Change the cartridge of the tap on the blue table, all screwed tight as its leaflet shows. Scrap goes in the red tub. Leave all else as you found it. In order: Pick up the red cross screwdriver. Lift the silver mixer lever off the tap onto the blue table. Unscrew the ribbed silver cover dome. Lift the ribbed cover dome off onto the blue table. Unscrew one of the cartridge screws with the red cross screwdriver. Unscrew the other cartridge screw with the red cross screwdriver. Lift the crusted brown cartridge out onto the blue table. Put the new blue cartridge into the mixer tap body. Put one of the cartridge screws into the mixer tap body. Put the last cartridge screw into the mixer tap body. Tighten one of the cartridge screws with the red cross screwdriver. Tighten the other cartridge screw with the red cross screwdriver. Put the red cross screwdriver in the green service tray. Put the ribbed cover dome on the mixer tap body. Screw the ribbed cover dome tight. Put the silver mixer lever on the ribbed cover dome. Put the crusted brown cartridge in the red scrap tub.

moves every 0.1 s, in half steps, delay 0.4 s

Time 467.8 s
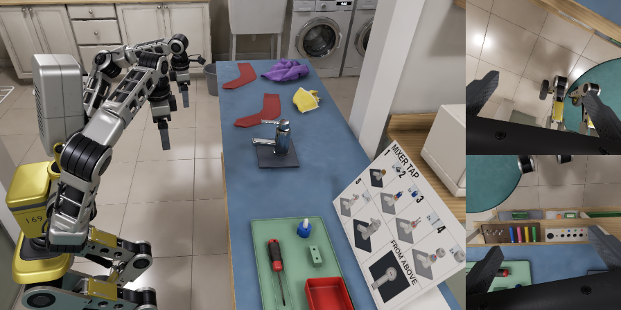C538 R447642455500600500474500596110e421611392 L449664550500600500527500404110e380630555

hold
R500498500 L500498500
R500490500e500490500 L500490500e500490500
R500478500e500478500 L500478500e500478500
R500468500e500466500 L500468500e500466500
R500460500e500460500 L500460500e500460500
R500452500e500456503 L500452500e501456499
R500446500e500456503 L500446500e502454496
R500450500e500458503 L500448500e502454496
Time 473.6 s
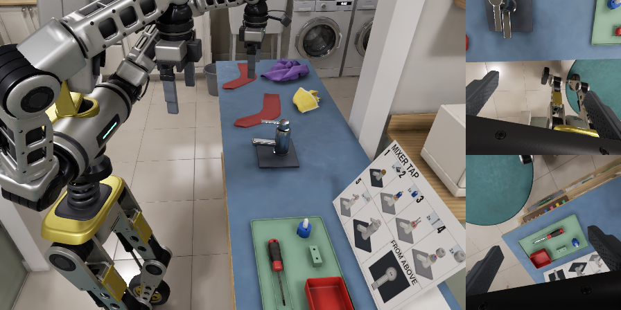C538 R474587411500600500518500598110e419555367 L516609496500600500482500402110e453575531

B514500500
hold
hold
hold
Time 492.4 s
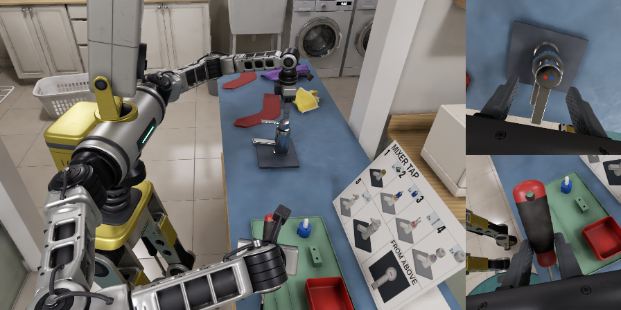C538 R517653366513571569598500482029e440616308 L546671536500600500505500400062e477631551

L502546490
L502546496
L501538499
L500528500
L500514500
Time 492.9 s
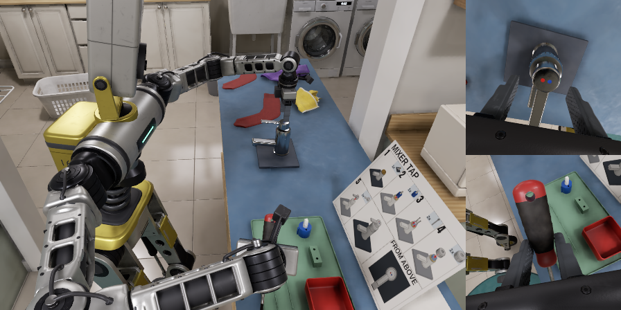C538 R517653365513571570598500482029e440617308 L546675534500600500505500400062e477632550

hold
hold
L500500500500502500460
L500500500500502500460
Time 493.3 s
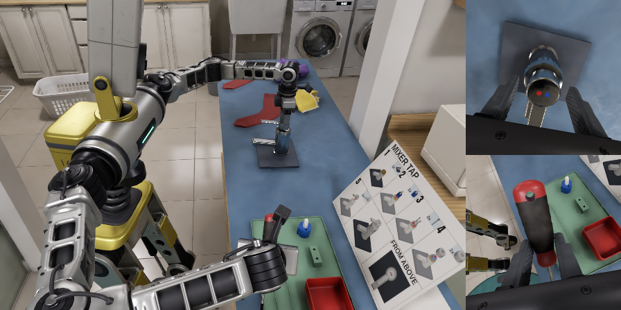C538 R517653366513571570598500482029e440616308 L546683534500600500504500400062e477634550

L499500501500500500460
L499500501500498500490
L500500500500500500490
L500500500500500500490
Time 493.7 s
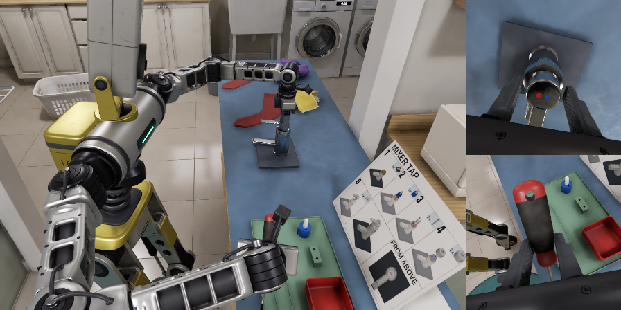C538 R517653365513571570598500482029e440617308 L546684534500600500503500400041e476634550

hold
hold
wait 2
L500490500
L500478500
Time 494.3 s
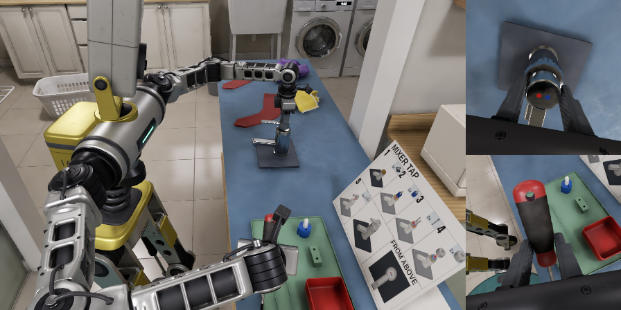C538 R517653365513571570598500482029e440617308 L546684534500600500504500400041e476634550

L500472500
L499472499
L500466489
L502462470
L504474439
L504490414e528504480
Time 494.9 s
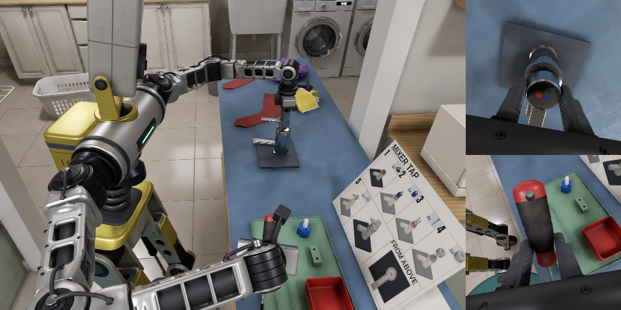C538 R517653366513571570598500482029e440617308 L546680534500600500504500400041e477633550

L505502400e535506473
L505506400
L505516400499498501500
L505526403
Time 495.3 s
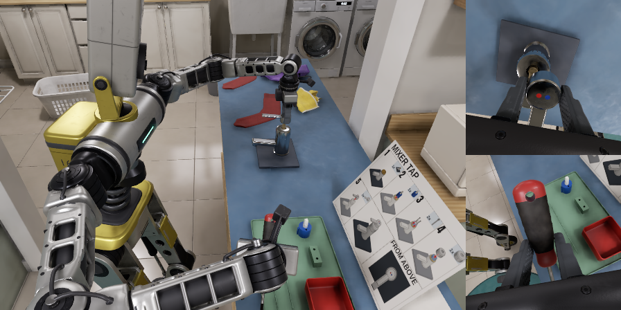C538 R517653366513571569598500482029e440616308 L547674527500600500504500400041e479633549

L505544411
L504560419
L504570425
L504574431
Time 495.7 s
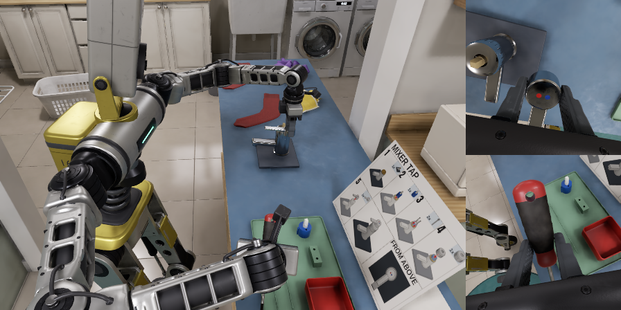C538 R517653366513571569598500482029e440616308 L548675506500600500505500400041e487635542

L504578434
L504580439500498500500
L503582453
L501580469e504528475
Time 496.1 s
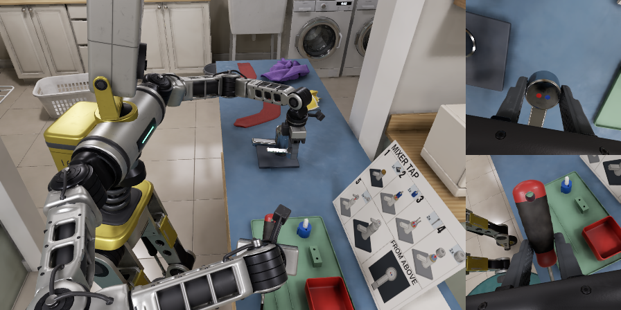C538 R517653366513571569598500482029e440616308 L549687488500600500505500400041e494642533

L499566484
L500548494
L500532500
L500520500
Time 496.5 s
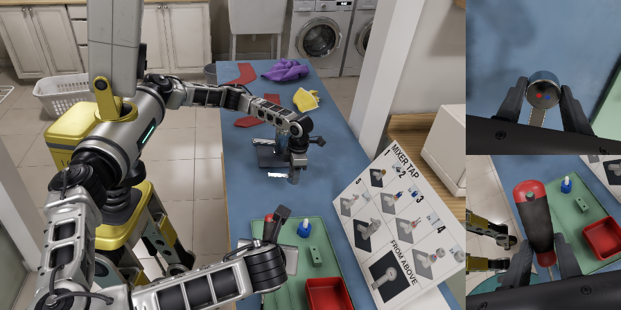C538 R517653365513571569598500482029e440616308 L550704476499600500506500400041e497650524

L499510501
hold
hold
L500500500500500500521
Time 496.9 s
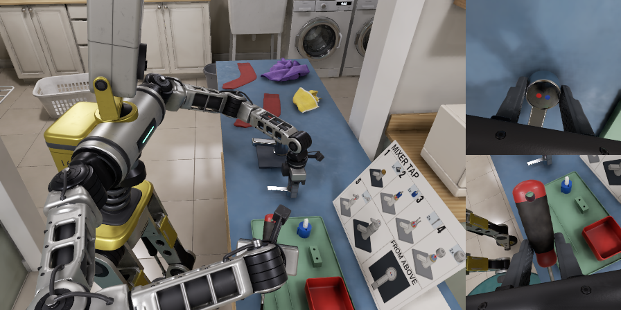C538 R517653365513571570598500482029e440617308 L550716474500600500506500400041e497654522

hold
hold
hold
hold
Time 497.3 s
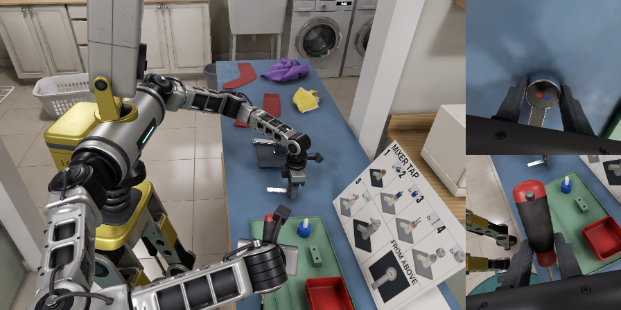C538 R517653365513571570598500482029e440617308 L550717474500600500506500400041e496654521

hold
L501474501
L500446506500506500510
L499426520500534500500
L499422534500568500500
L498428551500592500500
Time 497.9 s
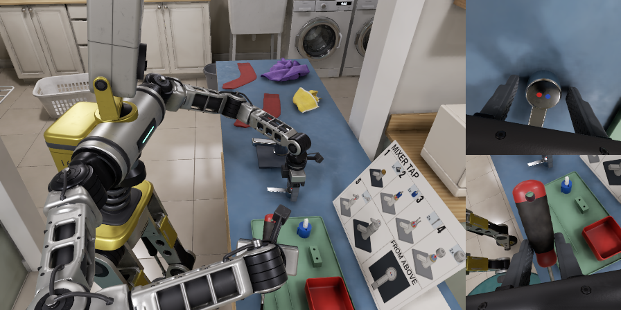C538 R517653365513571570598500482029e440617308 L550717474500600500506500400062e496654521

L496438564500604500500
L496446572500608500500e477458549
L496448575500608500500e473460547
L496448575500608500500e473464542
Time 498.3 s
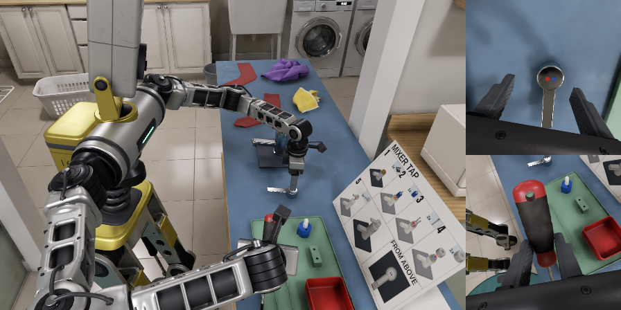C538 R517653365513571570598500482029e440617308 L550704478500600500481500402072e496648526

L496450575500610500500e475466537
L496450575501610499500
L494454576501608499500
L496462581500608500500
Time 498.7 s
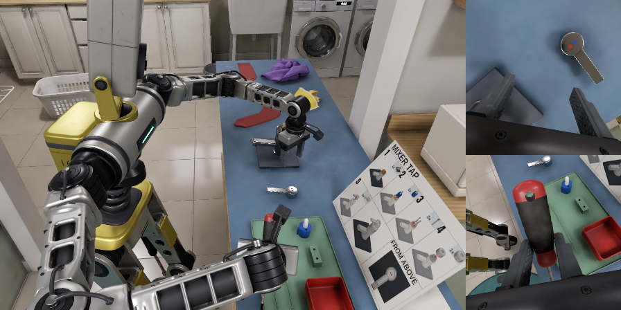C538 R517653366513571570598500482029e440616308 L549691492500600500418500443072e492640536

L496474586501610501500
L495486589501608499500
L494494585500604500500
L496502572500588500500
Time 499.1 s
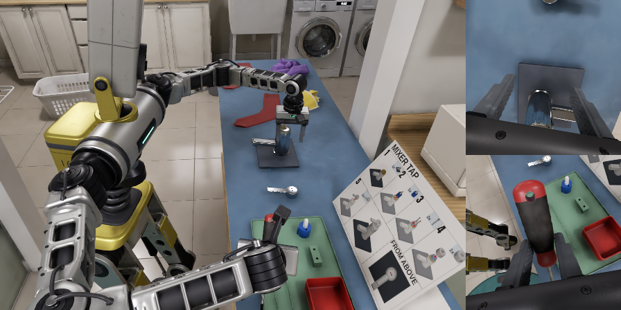C538 R517653365513571570598500482029e440617308 L548681508501600500402501519072e485633544

L498504554500566500500
L499504528501536499500
hold
L499500501
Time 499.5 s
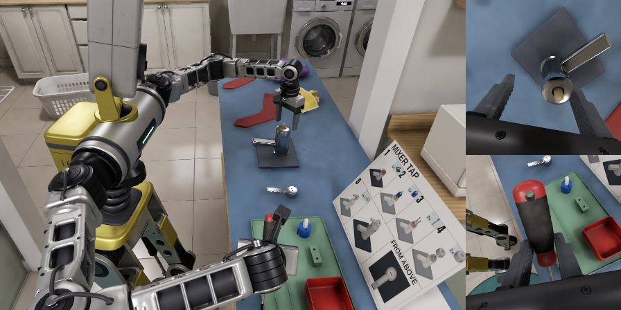C538 R517653365513571570598500482029e440617308 L547677526500600500444500583072e479630549

L499500501500500500500
L500500500
L501504499500502500500
L501522499500514500500
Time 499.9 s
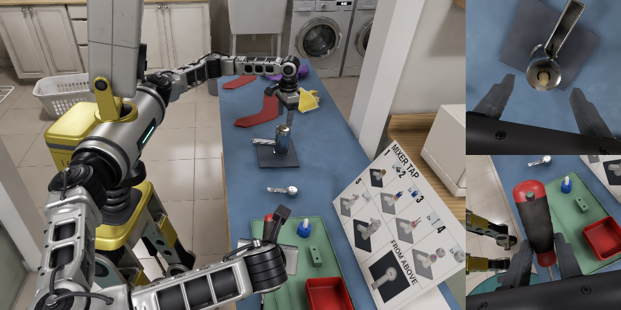C538 R517653365513571570598500482029e440617308 L546678534500600500472500596072e477630551

L501544499500528500500
L503558500500534500500
L503562500500530500500
L500550500500518500500e501504499
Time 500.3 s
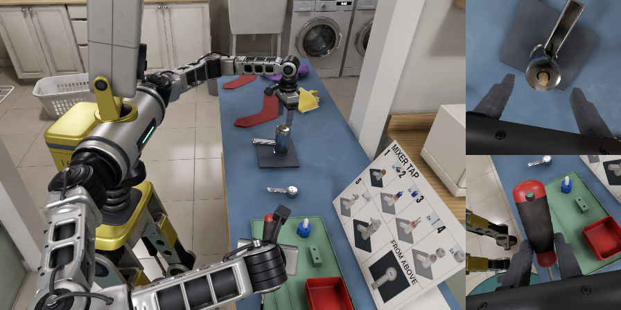C538 R517653365513571570598500482029e440617308 L546678534500600500472500596072e477630551

L500536500
L500516500
hold
hold
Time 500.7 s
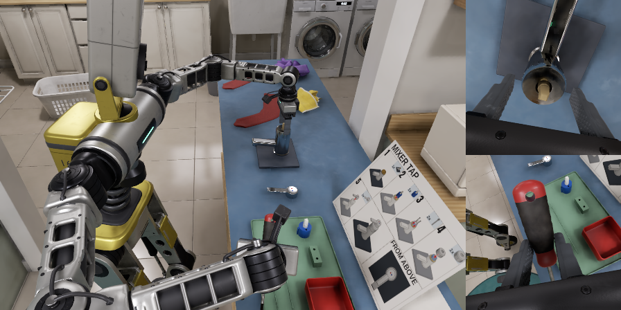C538 R517653366513571570598500482029e440617308 L547689534500600500493500600072e477633550

hold
L500500500500500500460
L500500500500500500460
L501500499500500500460
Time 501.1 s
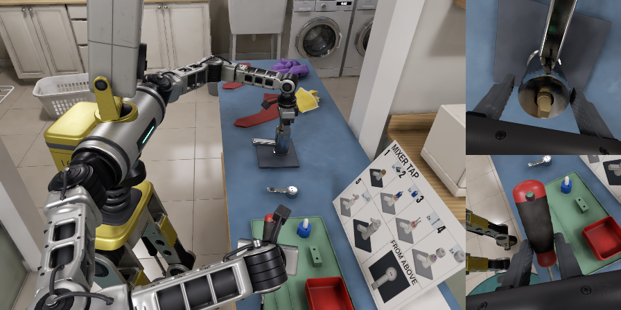C538 R517653366513571570598500482029e440617308 L547693534500600500496500600072e477633550

L501500499500500500490
L501500499500476500490
L500500500500430500490
L501500499500394500500
L501500499500382500500
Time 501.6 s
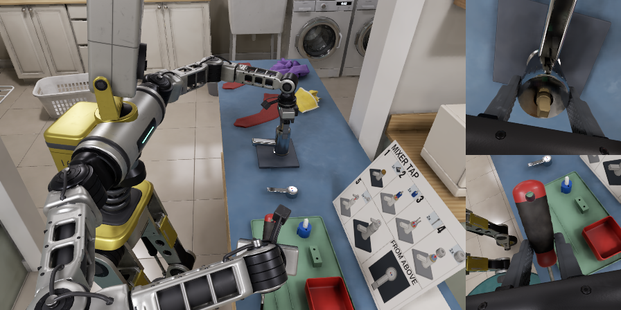C538 R517653366513571570598500482029e440617308 L547693534500600500496500600057e477633550

L500500497500382500500
L500500497500382500500
L500500497500382500500
L502500496500382500500
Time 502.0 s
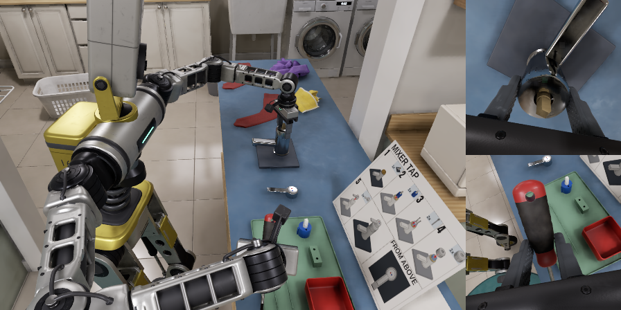C538 R517653366513571570598500482029e440617308 L547693534500600500454500589057e477633550

L503500497500382500500e501496499
L503500497499382501500
L503500497499382501500
L503500497500384500500
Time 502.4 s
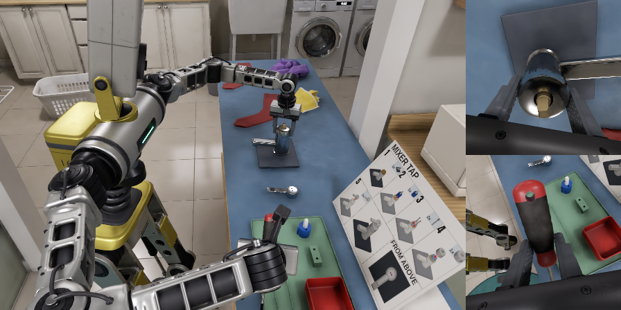C538 R517653366513571569598500482029e440617308 L546693534500600500403500523057e476634550

L503500497500384500500
L503500497499382499500
L504500499499382499500
L504500499499382499500e503496500
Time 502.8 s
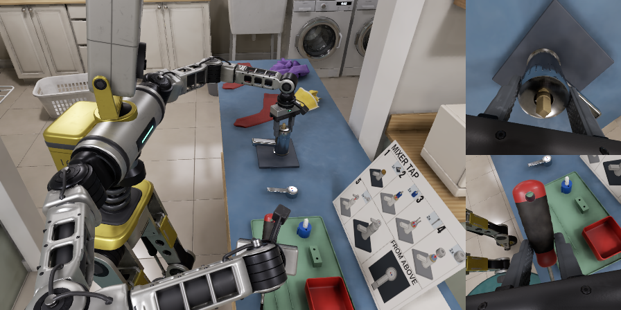C538 R516653366513571570598500482029e440616308 L546693534500600500414500450057e476634550

L504500499499382499500
L504500499499382499500
L504500499499382499500
L504500499499382499500
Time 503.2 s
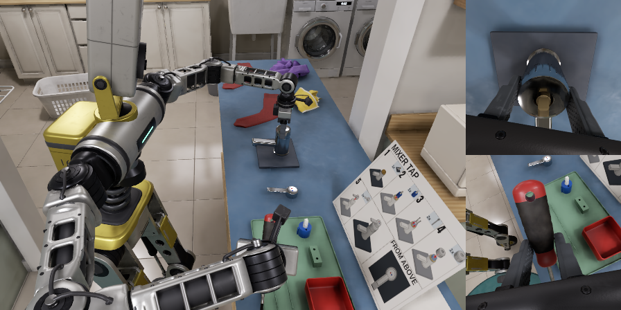C538 R517653365513571570598500482029e440616308 L546693534500600501492501400057e476635550

L503500500499382499500
L503500500499384499500
L503500500499384499500
L503500500500382500500e500496500
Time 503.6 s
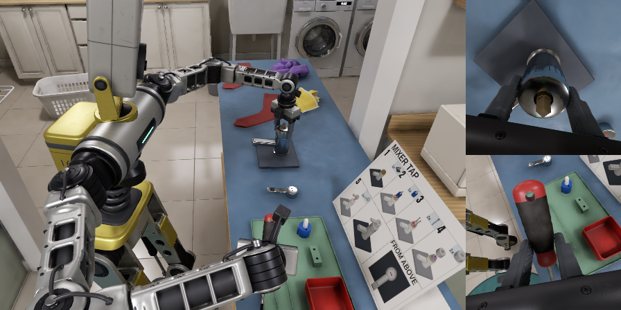C538 R516653365513571570598500482029e440617308 L546693533500600500571501429057e477635550

L503500500500382500500
L501500501500382500500
L501500501500408500500
L501500501500454500500
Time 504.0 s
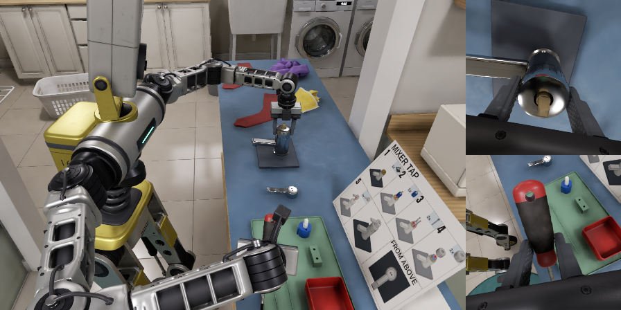C538 R517653365513571570598500482029e440617308 L546693533500600500600500507057e477636550

hold
L500500500500498500500
hold
hold
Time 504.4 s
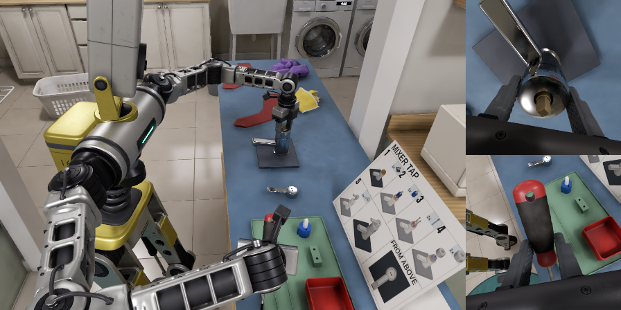C538 R517653365513571570598500482029e440617308 L547693533500600500569500572057e477636550

L500500500500500500511
hold
hold
hold
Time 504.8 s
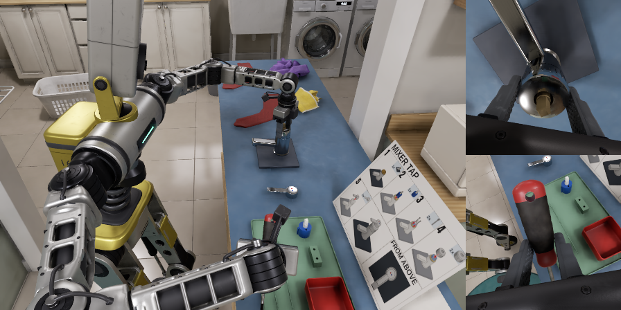C538 R517653366513571570598500482029e440617308 L547693534500600500560500580057e477636550

L500500500500528500500
L500500500500574500500
L500500500500606500500
L500500500500618500500
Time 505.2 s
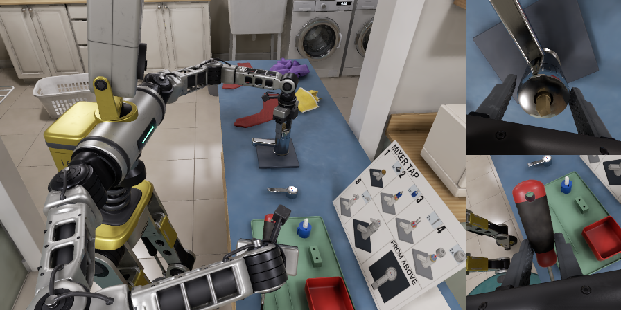C538 R517653365513571570598500482029e440617308 L547693533500600500560500580068e477636550

L500500500500620500500
L500500500500620500500e499492501
L500500500499622499500
L501500501499622499500
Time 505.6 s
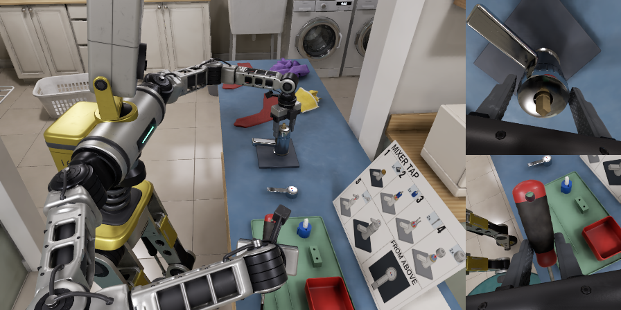C538 R517653365513571570598500482029e440617308 L547693533500600500589500546068e477636550

L500502500500620500500
L500500500500620500500
L500500500500620500500
L500500500501620499500
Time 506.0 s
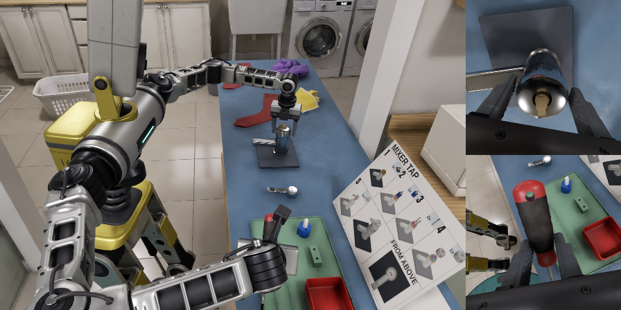C538 R517653365513571570598500482029e440616308 L547693533500600500592500460068e477635550

L500500500501620499500e501492501
L500500500500620500500
L500500500500620500500
L500500500500620500500
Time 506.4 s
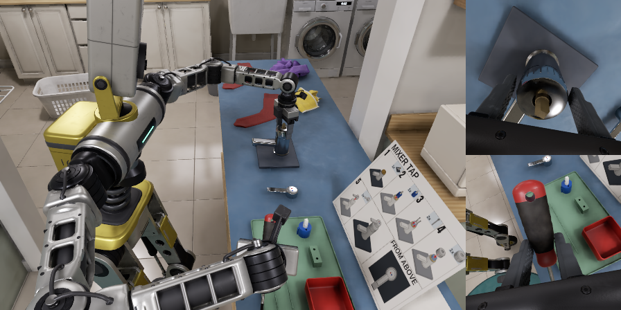C538 R517653365513571570598500482029e440616308 L547693534500600500538500407068e477635550

L500500500500620500500
L500500500500620500500
L500500500501620499500
L500500500501620499500
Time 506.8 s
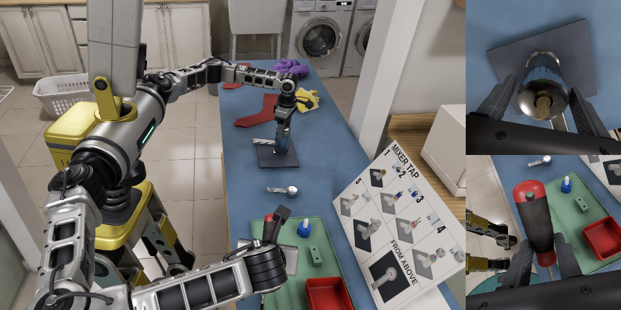C538 R517653365513571570598500482029e440617308 L547693533500600500443500418068e477634550

L500500500500620500500e499492501
L500500500500620500500
L500498500500594500500
L500500500500548500500
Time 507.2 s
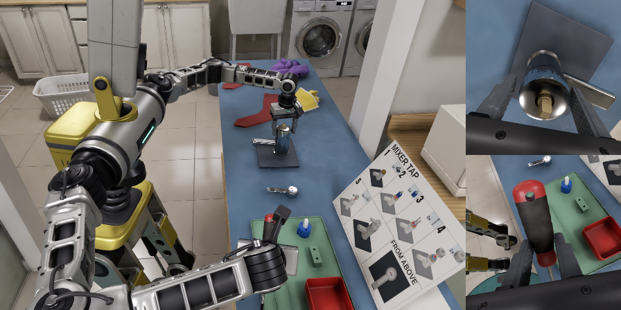C538 R517653365513571570598500482029e440616308 L547693533500600500400500491068e477634550

hold
hold
hold
L499500499500500500460
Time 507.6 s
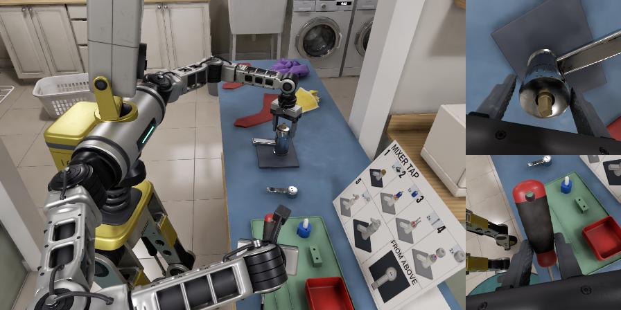C538 R517653365513571570598500482029e440616308 L547693533500600500425500566068e477633550

L500500500500500500460
L500500500500500500460
L501500499499500499490
L501500499499474499490
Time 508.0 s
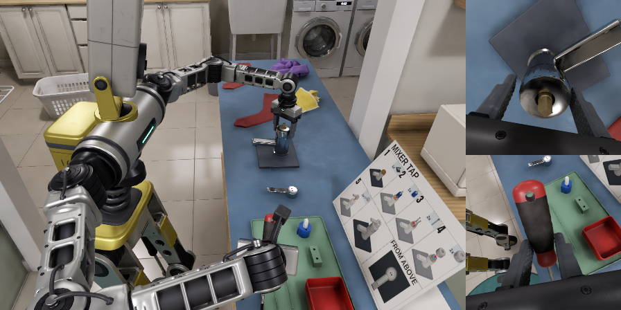C538 R517653365513571570598500482029e440616308 L547693533500600500429500571068e477634550

L501500499499426499490
L501500499499392499500
L501500499500382500500
L503500497500380500500
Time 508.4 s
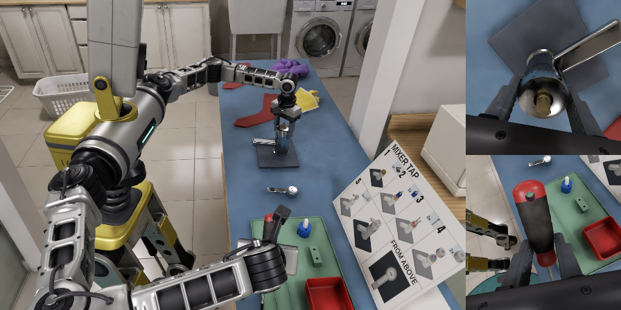C538 R517653366513571570598500482029e440616308 L546693534499600500428499569057e477633550

L501500499500380500500e500498500
L501500499500380500500
L501500499500380500500
L503500497500378500500
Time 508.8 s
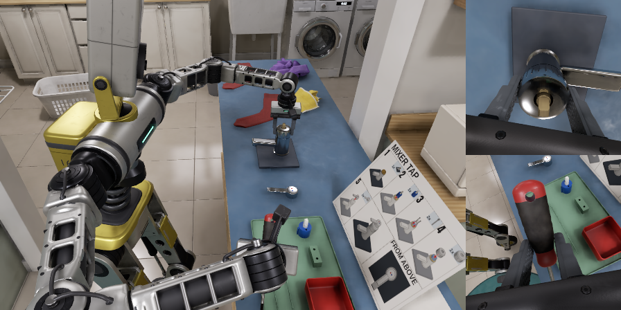C538 R517653366513571569598500482029e440616308 L546693534499600500401499511057e477634550

L503500497500378500500
L503500497500380500500
L503500500500380500500e503494500
L503500500500380500500
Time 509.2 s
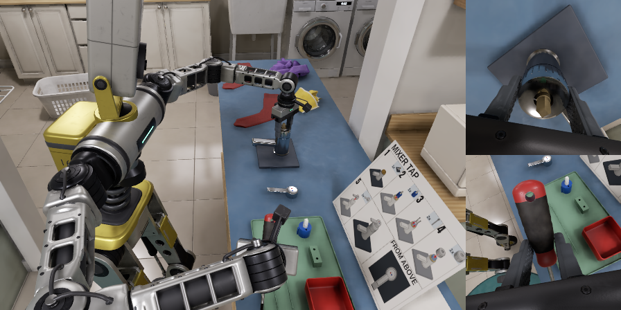C538 R517653366513571569598500482029e440616308 L546693534500600500428500430057e476634550

L503500500500380500500
L503500500500380500500
L503500500500380500500
L503500500500378500500
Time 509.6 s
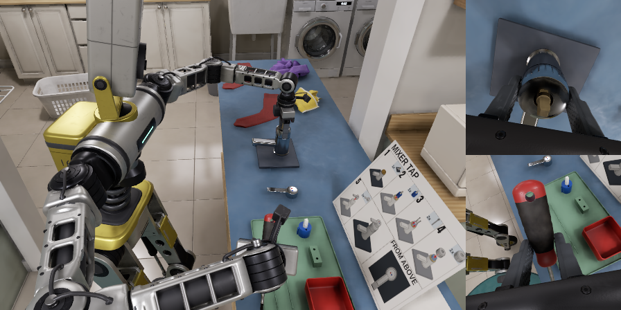C538 R516653365513571569598500482029e440617308 L546693534500600500519500402057e476634550

L503500500499378501500
L503500500499380501500
L503500500500380500500
L503500500500380500500e500496500
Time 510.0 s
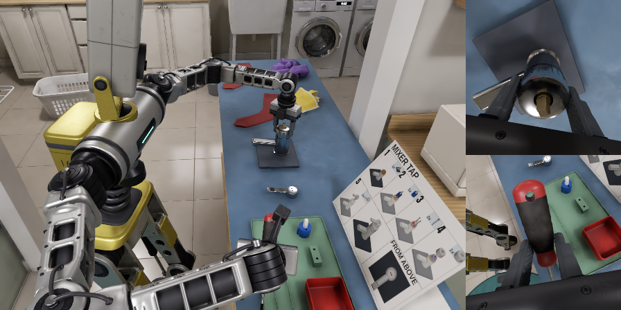C538 R516653365513571570598500482029e440617308 L546693534500600500588500452057e476635550

L501500499499378501500
L501500499500404500500
L501500499499452499500
hold
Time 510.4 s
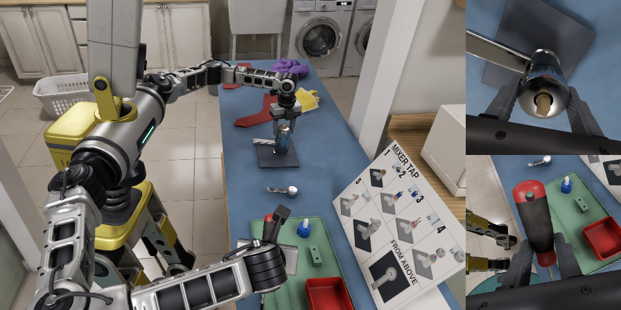C538 R517653366513571570598500482029e440617308 L546693534500600501593500538057e476636550

hold
L501500499500502500511
hold
hold
